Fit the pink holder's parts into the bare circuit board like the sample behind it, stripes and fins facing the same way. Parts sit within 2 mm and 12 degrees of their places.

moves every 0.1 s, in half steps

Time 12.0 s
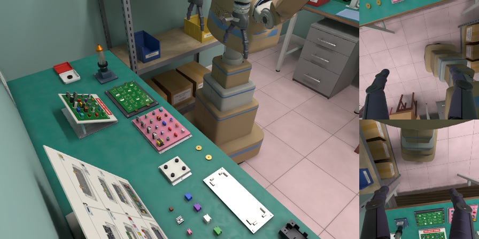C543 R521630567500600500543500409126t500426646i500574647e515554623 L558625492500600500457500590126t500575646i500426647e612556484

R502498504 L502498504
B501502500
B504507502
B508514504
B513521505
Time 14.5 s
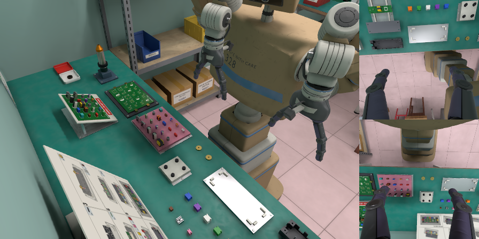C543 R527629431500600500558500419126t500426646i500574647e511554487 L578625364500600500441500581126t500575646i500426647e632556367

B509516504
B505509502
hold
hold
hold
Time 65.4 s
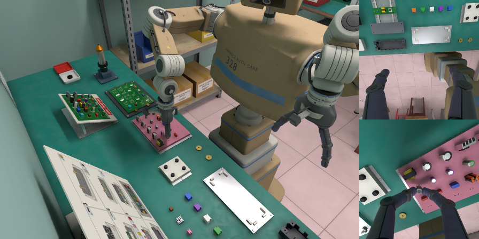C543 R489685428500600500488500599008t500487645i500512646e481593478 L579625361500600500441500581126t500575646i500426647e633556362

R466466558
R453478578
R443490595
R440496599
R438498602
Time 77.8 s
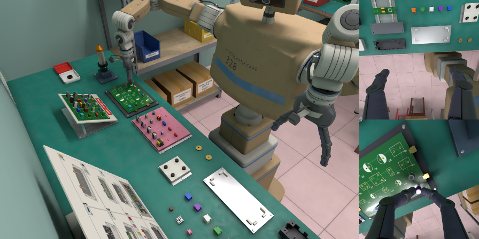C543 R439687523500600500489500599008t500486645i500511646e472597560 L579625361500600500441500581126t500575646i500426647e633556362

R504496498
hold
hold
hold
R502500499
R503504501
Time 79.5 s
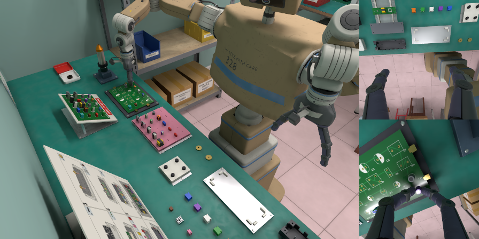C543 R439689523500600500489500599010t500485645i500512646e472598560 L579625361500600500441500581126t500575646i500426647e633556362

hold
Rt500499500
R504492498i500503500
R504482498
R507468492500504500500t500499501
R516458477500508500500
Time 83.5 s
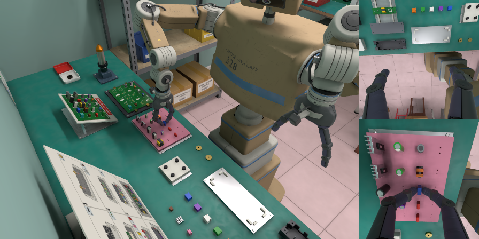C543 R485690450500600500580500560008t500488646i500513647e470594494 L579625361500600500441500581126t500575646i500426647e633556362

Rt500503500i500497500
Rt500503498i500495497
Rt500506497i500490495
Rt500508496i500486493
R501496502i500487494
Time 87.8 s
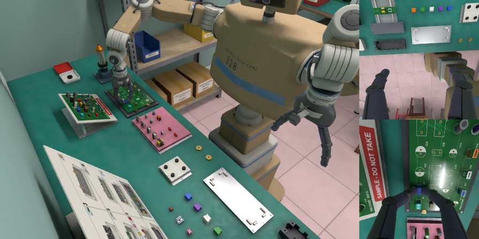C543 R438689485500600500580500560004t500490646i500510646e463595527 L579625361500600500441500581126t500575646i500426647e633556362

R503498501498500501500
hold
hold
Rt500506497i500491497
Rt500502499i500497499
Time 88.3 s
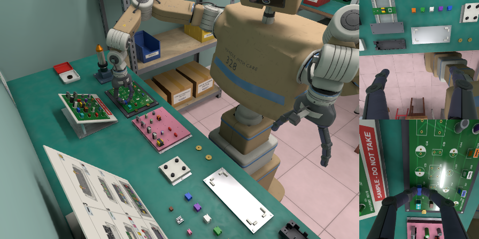C543 R438689485500600500580500560004t500490646i500511646e463595527 L579625361500600500441500581126t500575646i500426647e633556362

Rt500499500i500501500
Rt500497500i500503500
Rt500496500i500503500
hold
Ri500502500
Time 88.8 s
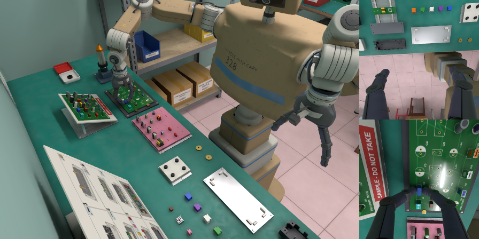C543 R438689485500600500580500560012t500485646i500514647e463596527 L579625361500600500441500581126t500575646i500426647e633556362

Rt500499500
R503494501
R504486498t500499500
R509476496i500501500
R523464483
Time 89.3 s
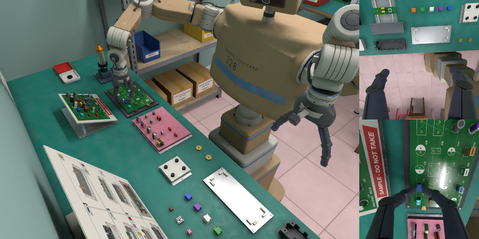C543 R439686484500600500580501560015t500484646i500515647e463594527 L579625361500600500441500581126t500575646i500426647e633556362

R542458467
R565466445
R583478432
R590490424
R592496423
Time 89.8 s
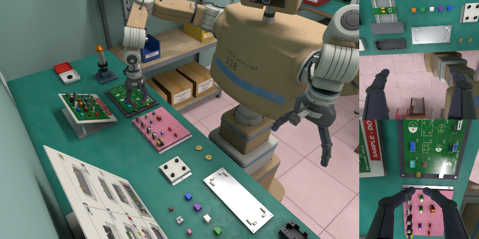C543 R456680469499600500580501560015t500484646i500516647e465590518 L579625361500600500441500581126t500575646i500426647e633556362

R594498423e515494420
R594498423e522492415
R592498423e532486409
R594498423e539490409
R588500425
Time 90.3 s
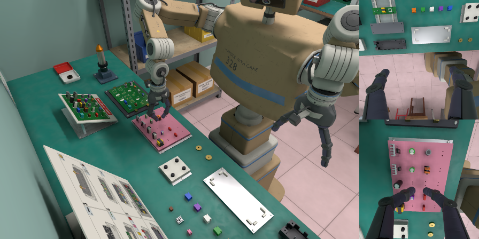C543 R483680445499600500580500560015t500484646i500516647e472588495 L579625361500600500441500581126t500575646i500426647e633556362

R584504429
R570514443
R552524460
R529528477
R514530491
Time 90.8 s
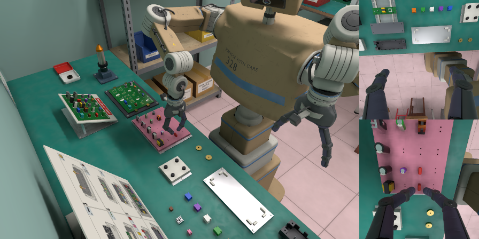C543 R498686433500600500580500560015t500484646i500516647e481593479 L579625361500600500441500581126t500575646i500426647e633556363

R504524500
R501516502
R499506503
hold
hold
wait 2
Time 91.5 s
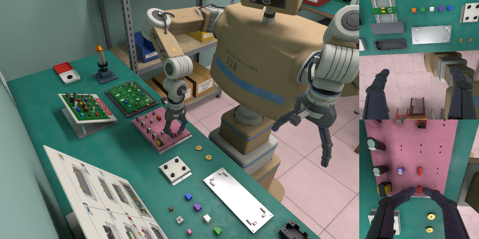C543 R498689433500600500580500560015t500484646i500516647e481596478 L579625361500600500441500581126t500575646i500426647e633556363

R498498505
hold
R500498504
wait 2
Rt500504500i500495500
hold
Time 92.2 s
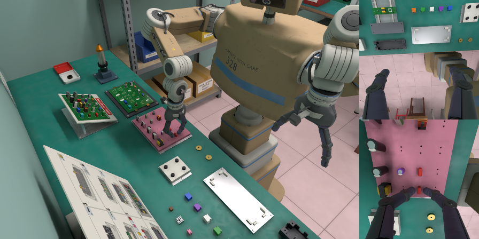C543 R497690433500600500580500560014t500485646i500515647e480596478 L579625361500600500441500581126t500575646i500426647e633556363

Rt500504500i500495500
Rt500504500i500495500
Rt500504500i500495500
Rt500501500i500497499
Rt500504498i500492496
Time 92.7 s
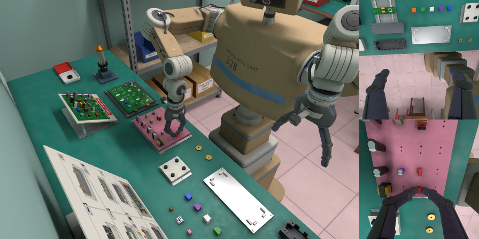C543 R497689433500600500580500560005t500489646i500510647e480596478 L579625361500600500441500581126t500575646i500426647e633556363

Rt500507496i500488494
R502492504t500508496i500487494
R502482504t500509496
R497468508500496500500
R489456514500492500500
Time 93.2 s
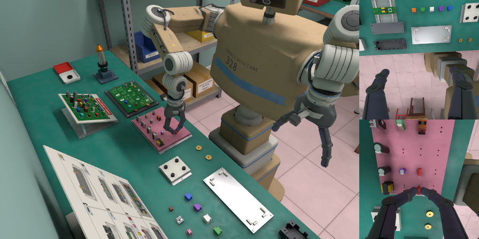C543 R497685434500600500579500561003t500490645i500509646e480593479 L579625361500600500441500581126t500575646i500426647e633556363

R474456530500482500500
R455464554500468500500
R436476575500456500500e463472573
R427490583502450499500e463476581
R422496588502446499500e468482586
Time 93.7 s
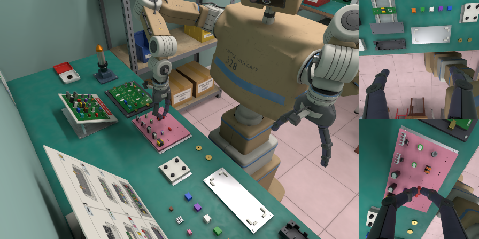C543 R482679450500600500553500585003t500490645i500509646e472585496 L579625361500600500441500581126t500575646i500426647e633556362

R420498593500444500500
R420498593500444500500
R422498592501444502500
R419498591501442502500
R423498590501444502500e492512577
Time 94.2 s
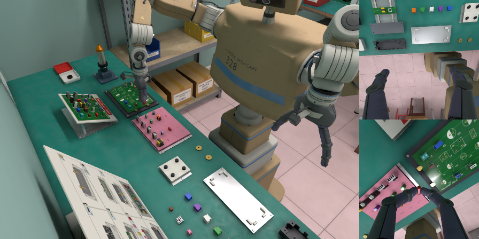C543 R462679473500600499508501600003t500490645i500509646e466584521 L579625361500600500441500581126t500575646i500426647e633556362

R423498590501444502500e497514572
R420498593501442502500e499520569
R421496590500444500500e501520559
R423498590503444501500e503512545
R434504575501450502500e502512528
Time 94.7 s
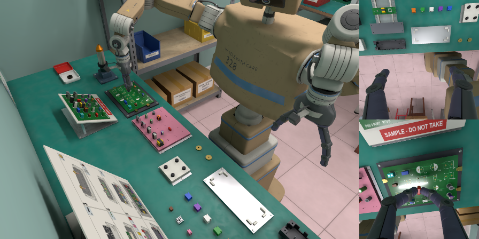C543 R441679497501600499458501591003t500490645i500509646e466588540 L579625361500600500441500581126t500575646i500426647e633556362

R449512560501462502500e499518516
R467520538501476502500e496520506
R484526518501486502500
R496524506
R501516502
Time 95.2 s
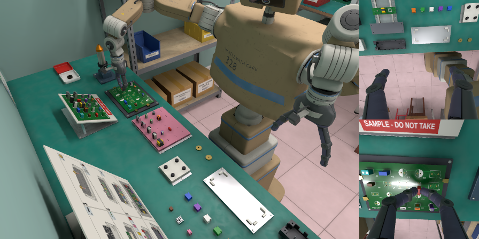C543 R432685506501600500440501580003t500490645i500509646e466593542 L579625361500600500441500581126t500575646i500426647e633556362

R502510499
hold
hold
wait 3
R504496498
hold
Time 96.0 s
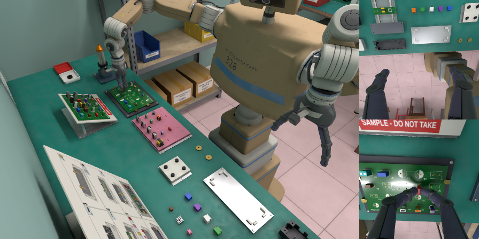C543 R432686506500600500440500580003t500490645i500509646e466593542 L579625361500600500441500581126t500575646i500426647e633556362

hold
hold
R503500501
R503504501
R503506501
R503506501
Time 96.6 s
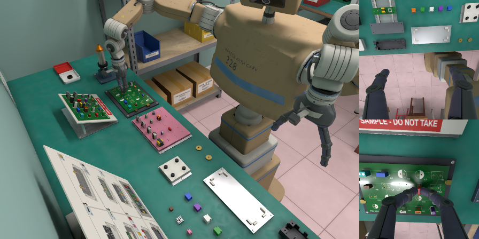C543 R432688506500600500440500580003t500490645i500509646e466594542 L579625361500600500441500581126t500575646i500426647e633556362

R503504501
R503504501
hold
hold
R502498499
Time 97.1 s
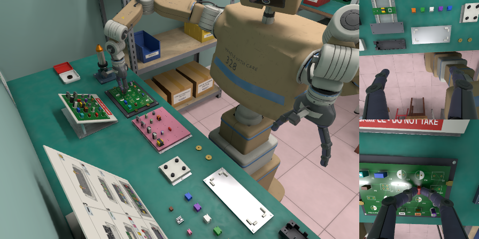C543 R432689506500600500440500580003t500490645i500509646e465595542 L579625361500600500441500581126t500575646i500426647e633556362

hold
hold
Rt500504498i500494497
Rt500499500i500499500
Rt500498500i500502500
Rt500496500i500504500
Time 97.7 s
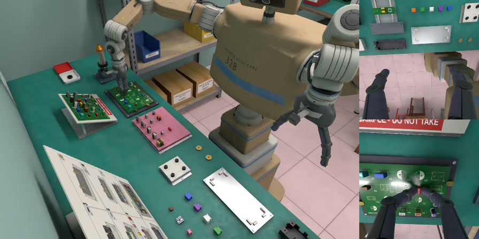C543 R432689505500600500440500580006t500488646i500511647e465595542 L579625361500600500441500581126t500575646i500426647e633556362

hold
Rt500499500i500503500
Rt500499500
hold
R503492501i500501500
R503480501
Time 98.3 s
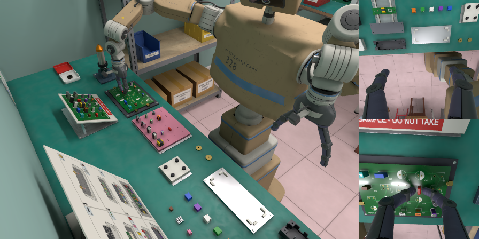C543 R432689505500600500440500580013t500485646i500514647e465595542 L579625361500600500441500581126t500575646i500426647e633556362

R510468493
R520460482
R538462462t500494501i500506500
R558472440
R571484425
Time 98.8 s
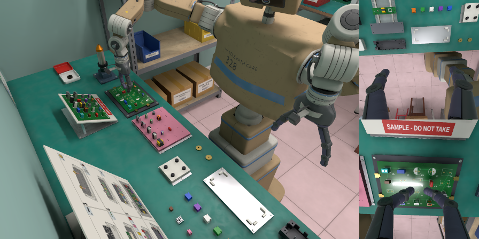C543 R440681497500600500440500580021t500481646i500519647e466590540 L579625361500600500441500581126t500575646i500426647e633556362

R578492417i500502500
R583496414
R584498416
R582498415
R582498415
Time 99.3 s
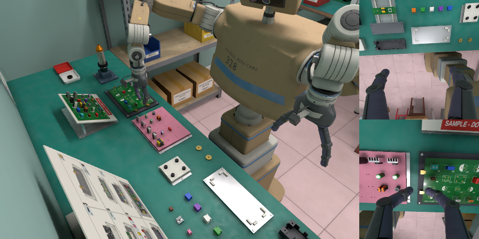C543 R462680474500600500440500580025t500479647i500521647e465589523 L579625361500600500441500581126t500575646i500426647e633556362

R580498416
R582498415
R582500415
R578502417
R570510427
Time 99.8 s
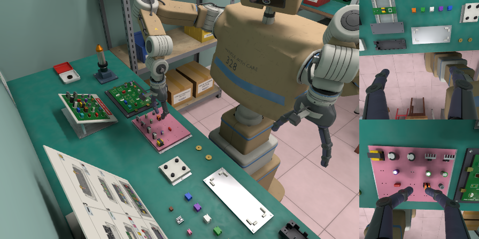C543 R483681450500600500440500580025t500479647i500521647e470590498 L579625361500600500441500581126t500575646i500426647e633556362

R555518443e533512429
R536526463
R519530484
R505528497
R501520502
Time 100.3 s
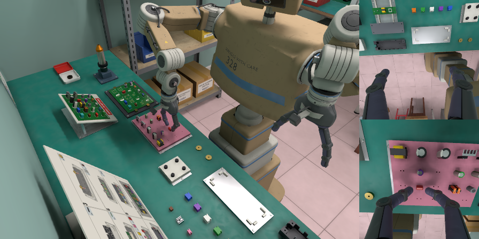C543 R492687441500600500440500580025t500479647i500521647e475594486 L579625361500600500441500581126t500575646i500426647e633556362

R499510503
hold
hold
R502498504
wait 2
R499498503
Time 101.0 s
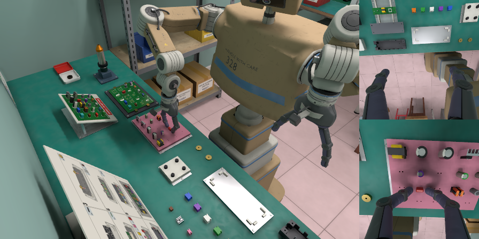C543 R492689441500600500440500580025t500479647i500521647e474595486 L579625361500600500441500581126t500575646i500426647e633556362

R500498504t500506500i500495500
R500498504
Rt500506500i500495500
Rt500506500i500495500
Rt500502499i500498499
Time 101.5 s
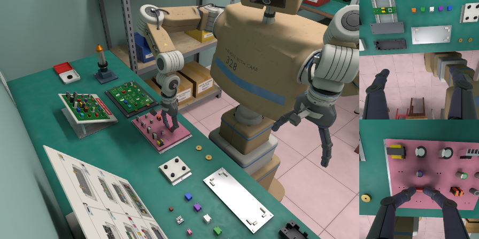C543 R491689441500600500440500580014t500485647i500516647e474595486 L579625361500600500441500581126t500575646i500426647e633556362

Rt500504498i500494498
Rt500507496i500489495
Rt500509496i500486494
R501492502
R501482502i500487495
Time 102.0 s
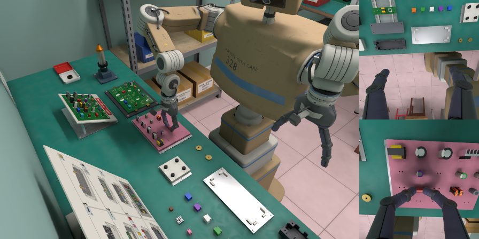C543 R491689441500600500440500580012t500486646i500515646e474595486 L579625361500600500441500581126t500575646i500426647e633556362

R497468508
R490456516
R478454533
R460464556
R445478575
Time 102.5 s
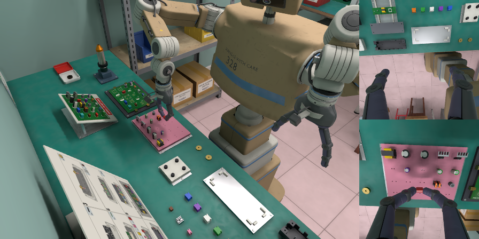C543 R486680448500600499440500580012t500486646i500515646e471589495 L579625361500600500441500581126t500575646i500426647e633556362

R435490586
R431496592
R433498592
R433498592e491496588
R433498592e497500583
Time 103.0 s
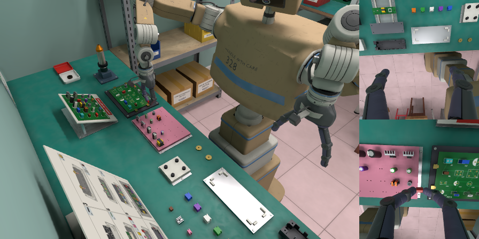C543 R468679472500600499440501580012t500486646i500515646e465588522 L579625361500600500441500581126t500575646i500426647e633556362

R442504578
R453514564
R470520540
R487526519
R497524508
